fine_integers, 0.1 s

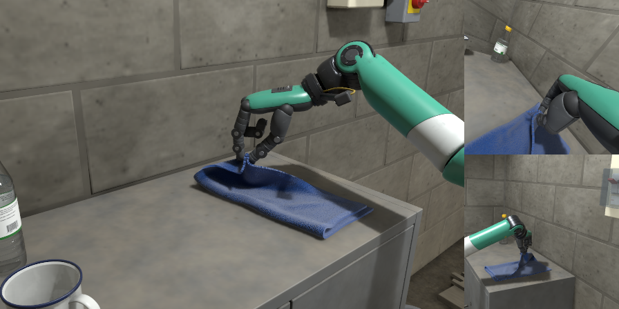R 763 67 88, 23 24 -94, 74 59 33, 0, tips 21 48 151, 25 70 153, 9 56 79. Camera 158 631 400, 71 -61 -35, -65 -76 1
76326,6705,8751,12972,27018,4828,0,2101,4840,15122,2459,6974,15327,891,5615,7862

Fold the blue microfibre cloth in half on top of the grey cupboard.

77265,5348,9312,14118,27182,6073,0,2385,6449,14525,2758,5202,14617,891,5600,7891
